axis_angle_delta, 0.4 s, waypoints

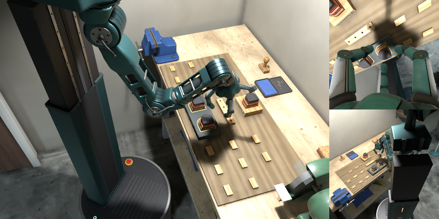R 425 174 1008, 0 0 -100, -34 -94 0, 57, tips 0 -37 152, 31 18 152, -32 18 152. Base. Camera 550 -613 1870, -28 60 -75, 91 41 -1

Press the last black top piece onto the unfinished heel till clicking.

done
